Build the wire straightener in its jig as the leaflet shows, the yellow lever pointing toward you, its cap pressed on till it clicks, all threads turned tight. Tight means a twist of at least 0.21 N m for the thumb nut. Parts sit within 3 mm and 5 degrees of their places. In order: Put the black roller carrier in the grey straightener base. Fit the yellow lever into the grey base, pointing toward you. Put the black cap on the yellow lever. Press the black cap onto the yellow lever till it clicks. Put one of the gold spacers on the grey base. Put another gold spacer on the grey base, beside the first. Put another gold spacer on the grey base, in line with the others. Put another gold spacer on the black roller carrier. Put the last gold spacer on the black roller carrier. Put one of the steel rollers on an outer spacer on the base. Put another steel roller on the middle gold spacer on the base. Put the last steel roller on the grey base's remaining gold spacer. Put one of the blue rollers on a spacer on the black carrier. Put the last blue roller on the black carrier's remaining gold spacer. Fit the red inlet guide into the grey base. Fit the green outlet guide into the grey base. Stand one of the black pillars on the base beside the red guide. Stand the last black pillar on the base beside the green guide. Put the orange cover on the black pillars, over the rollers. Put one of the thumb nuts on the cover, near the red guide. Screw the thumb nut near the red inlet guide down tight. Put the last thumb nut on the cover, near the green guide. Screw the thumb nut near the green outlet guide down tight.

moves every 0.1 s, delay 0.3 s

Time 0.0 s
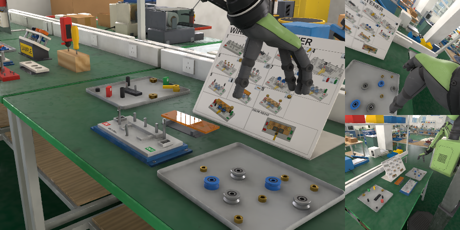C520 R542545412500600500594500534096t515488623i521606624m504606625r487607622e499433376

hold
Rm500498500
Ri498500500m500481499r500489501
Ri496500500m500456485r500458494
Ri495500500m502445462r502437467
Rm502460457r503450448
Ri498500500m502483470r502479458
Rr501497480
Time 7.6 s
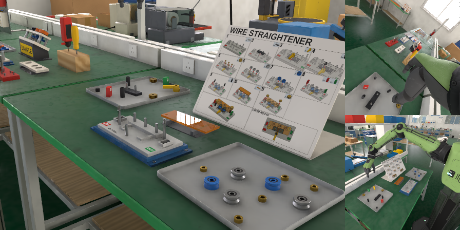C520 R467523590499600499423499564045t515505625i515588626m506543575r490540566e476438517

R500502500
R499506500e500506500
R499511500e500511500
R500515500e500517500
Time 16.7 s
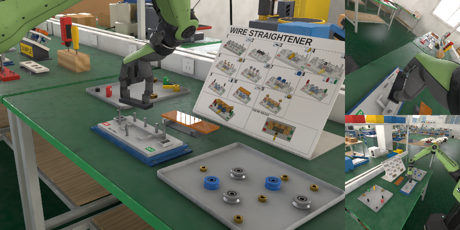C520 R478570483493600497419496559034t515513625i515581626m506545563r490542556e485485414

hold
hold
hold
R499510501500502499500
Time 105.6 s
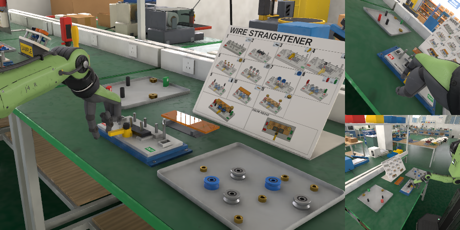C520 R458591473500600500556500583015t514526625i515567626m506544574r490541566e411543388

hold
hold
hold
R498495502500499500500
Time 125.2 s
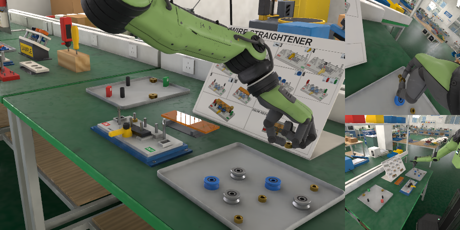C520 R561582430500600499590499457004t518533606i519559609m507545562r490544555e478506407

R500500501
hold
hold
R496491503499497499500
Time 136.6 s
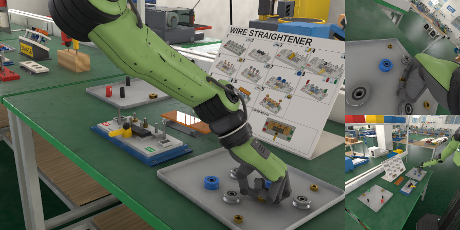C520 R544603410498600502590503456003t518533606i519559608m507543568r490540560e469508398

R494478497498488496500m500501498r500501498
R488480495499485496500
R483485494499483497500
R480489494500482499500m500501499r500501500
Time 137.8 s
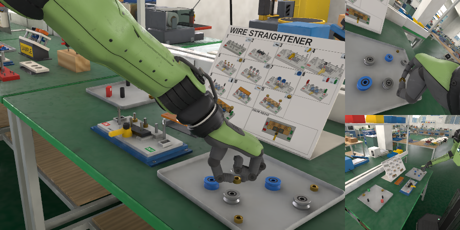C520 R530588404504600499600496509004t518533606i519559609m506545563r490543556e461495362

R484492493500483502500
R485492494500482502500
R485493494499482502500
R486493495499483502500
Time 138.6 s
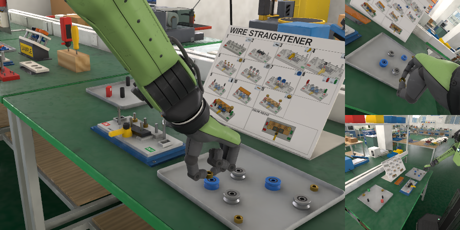C520 R516582399499600499583502556004t518533606i519559609m506545563r490543556e466477351

R487495492501482501500
R486494491501482501500
R485494490502483502500
R483493490502483503500
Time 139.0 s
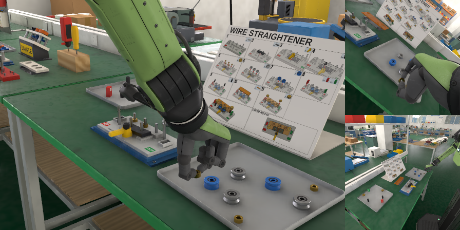C520 R512581397497600499568503573004t518533607i519558608m506545563r490543556e468471350

R481492491503483503500
R480492492503483503500
R477492492504484503500
R477493493503484502500
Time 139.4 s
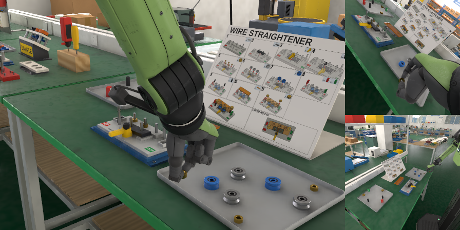C520 R505579394494600500548502588004t518533607i519558608m506545563r490543556e470467349

R480499494500488498500
R486505496497493495500
R492507498495498494500
R498505500495501495500
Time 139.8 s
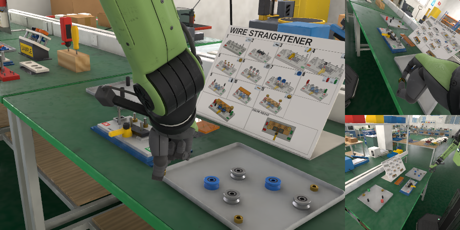C520 R495575390490599503522499598004t518533607i519558608m506545563r490543556e471463348

R500503501
hold
hold
hold
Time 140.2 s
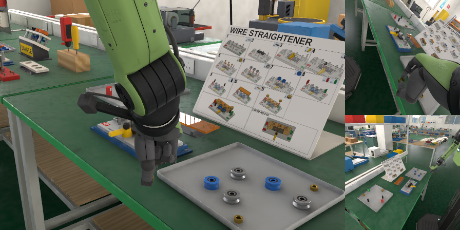C520 R492577389497600497517503599004t518533607i519558608m506545563r490543556e470463347

B501500503
B502500512
B505500526
R501500502 B508500540
B510500552
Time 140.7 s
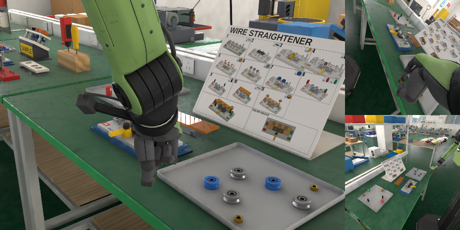C520 R492578389498600497517503598004t518533607i519558608m506545563r490543556e469463347

B512501562
B514501570
R499499501500499500500 B515501575
B516501578
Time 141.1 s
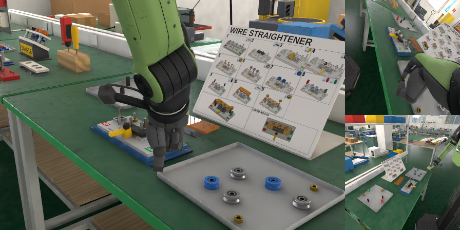C520 R496578404499600497507503600004t518533607i519558608m506545563r490543556e478463360

R499500501 B516501579
B515501576
B514501571
B513501564
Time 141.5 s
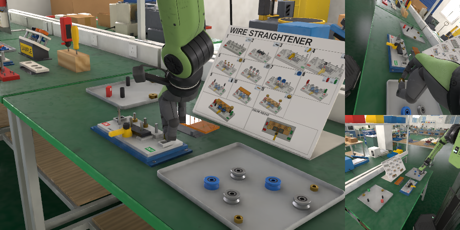C520 R499578436499600497485503599004t518533607i519558608m506545563r490543556e491463388

B511501554
R500500499 B509500543
B506500530
Rt501508496 B504500517
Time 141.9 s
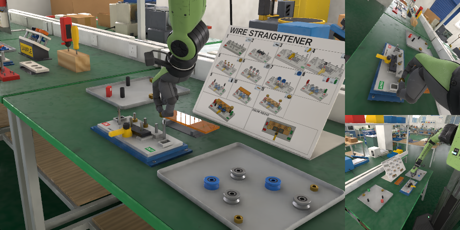C520 R496578466500600496465503594004t518533607i519558608m506545563r490543556e498463418

R501501498
hold
R500500499
hold
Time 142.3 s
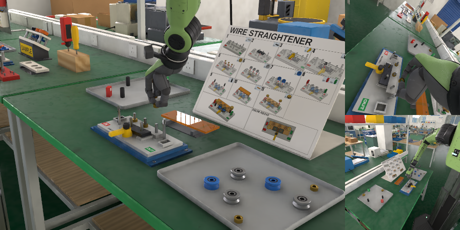C520 R492578480500600496456504590004t518533607i519558608m506545563r490543556e499463433

hold
hold
R500504499501504501500
R500508498502509501500
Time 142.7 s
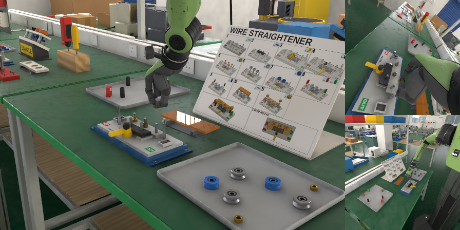C520 R492578480500600496456503590004t518533607i519558608m506545563r490543556e499463433

R500513496501513501500
R500515496501515501500
R500515498500515500500
R500514499499514499500
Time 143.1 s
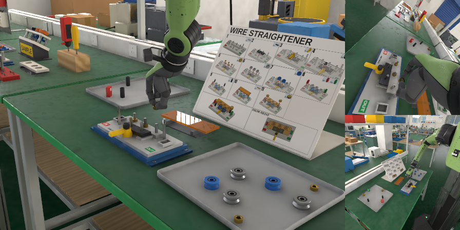C520 R492579480499600498461502592004t518533607i519558608m506545563r490543556e497465430

R500511500498510498500
R500507500499507498500
R500503500
hold
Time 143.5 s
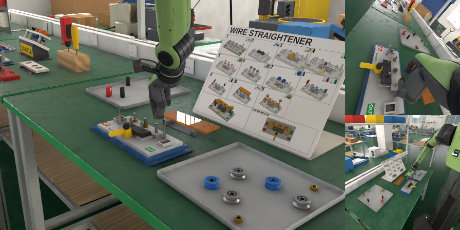C520 R492585479498600498479501598004t518533607i519558608m506545563r490543556e492473424

R500500500500500500500
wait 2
R499500501500501500500
R499500502500502501500
R499502501500503501500
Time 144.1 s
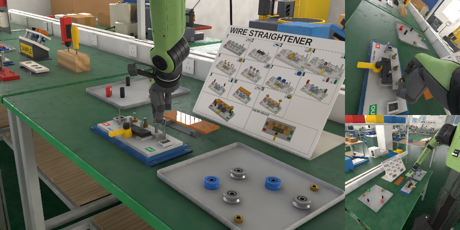C520 R492587479500600497488503599004t518533607i519558608m506545563r490543556e490475423

R500504500500504500500
R500506500500505500500
R500506500500505500500
R499506500500504500500
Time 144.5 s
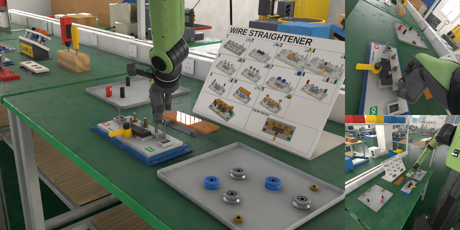C520 R492588479499600497490503599004t518533607i519558608m506545563r490543556e490475423

R499505500500504500500
R499506499500504500500
R499506499500504500500
R499506499500504500500
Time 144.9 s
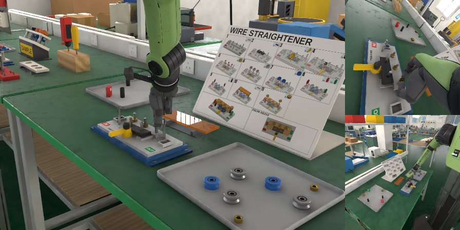C520 R492590479498600497497503600004t518533607i519558608m506545563r490543556e488478422

R499506500500504500500
R499506500500504499500
R500505499500503499500
R500503499500502500500
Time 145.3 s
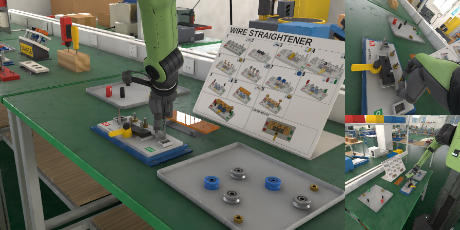C520 R492593479498600497503503600004t518533607i519559608m506545563r490543556e485481421

hold
R499501500
hold
Rt501505497i501494496
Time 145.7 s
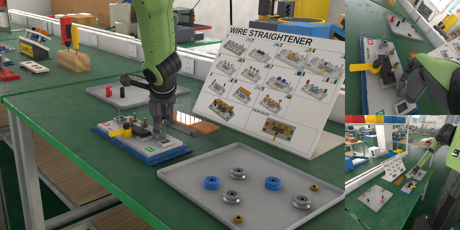C520 R492594479498600497507503600004t518533607i519559608m506545563r490543556e484483421

R499499500t500502499i500498499
Rt500499500i500501500
R500499500t500497500i500502500
Rt500495502i500504500
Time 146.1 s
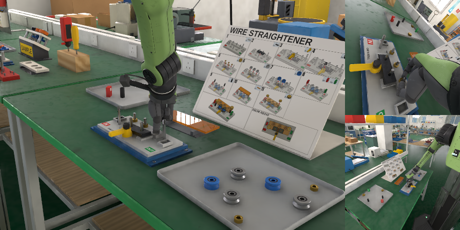C520 R492595479498600497507503600004t518533607i519559608m506545563r490543556e484483421

Rt500495501i499506500m500500501r500500501
Rt500498500m500499505r500498505
R500499500500499500500m500500506r500497506
R499493500500496500500m500500506r500498507
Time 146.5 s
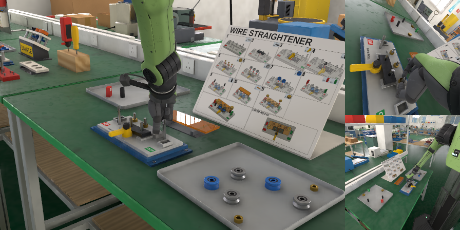C520 R492594479498600497507503600009t518529608i519562608m506545563r490543556e484483421

R500486501499493501500t499501499m500500506r500499505
R503479503496497502500m500499505
R505476506493504504500
R507483510493510503500r500500501
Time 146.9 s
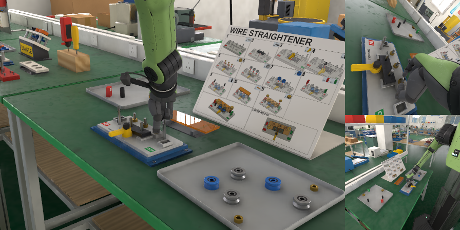C520 R492592479498600497504503600012t518528607i518566608m506544570r490540563e485482421

R509492512495515501500
R510498513498517499500
R510500514499517498500
R511501515500517498500
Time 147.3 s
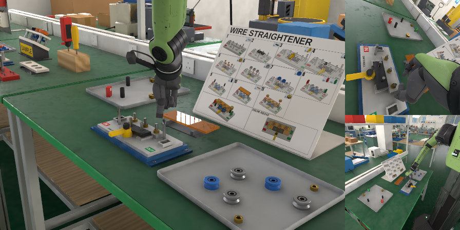C520 R495585482493599489511512599011t517529606i518566608m506543574r490540566e493471426

R512501517501517497500
R512501516501516497500
R511500515501516497500
R510500513502517497500
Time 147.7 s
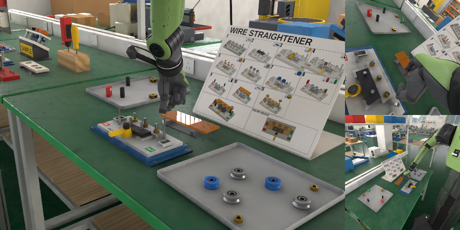C520 R499585487493599490535512593011t517529606i518566608m506543574r490540566e494473429

R510500512502517497500
R510500510502517497500
R510501508502517497500
R510501508502517498500
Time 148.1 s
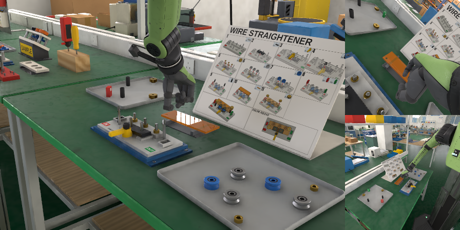C520 R504585493494600493557509582011t517529606i518566608m506543574r490540566e492476430

R510501508502516497500
R510501508502516497500
R510502508502517497500
R511502510502517497500
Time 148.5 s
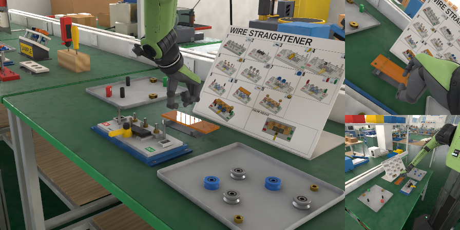C520 R509585497496600496575505565011t517529606i518566608m506543574r490540566e490481431

R511503511502516497500
R512504512502516497500
R511506512502516498500
R508508509501515499500
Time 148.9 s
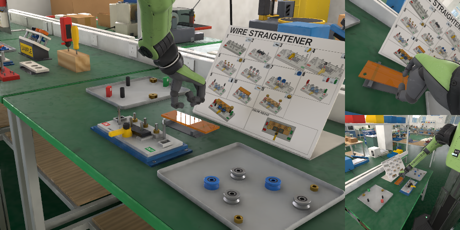C520 R513586500500600500589500545011t517529606i518566608m506543574r490540566e487487434

R504509506501514499500
R502508502500510500500
R500507500499507500500
hold
